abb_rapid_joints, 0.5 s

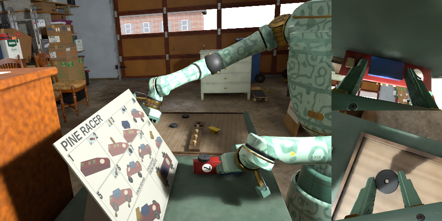R joints 70 33 -65 55 74 -66 -141, 701 -328 779, 45 1 -89, 0 -100 -1, 36. L joints 52 18 -48 66 115 -88 -55, 525 29 766, -16 -75 -64, 97 -23 2, 63. Torso joints 268. Base. Camera 939 605 1175, -34 -89 -30, -93 37 -6
T_ROB_R: MoveAbsJ [70.4,33.3,-65.0,55.0,74.3,-66.1,-140.6], vmax, fine, tool0;
T_ROB_R: g_MoveTo 36.3;
T_ROB_L: MoveAbsJ [52.4,17.9,-48.1,65.5,115.4,-88.0,-55.0], vmax, fine, tool0;
T_ROB_L: g_MoveTo 63.2;
Set_torso [268.4];
Set_base [0.0,0.0,0.0];

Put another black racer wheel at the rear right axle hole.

T_ROB_R: MoveAbsJ [68.1,41.0,-67.4,86.9,72.7,-79.1,-119.3], vmax, fine, tool0;
T_ROB_R: g_MoveTo 26.3;
Set_base [0.1,0.0,0.0];
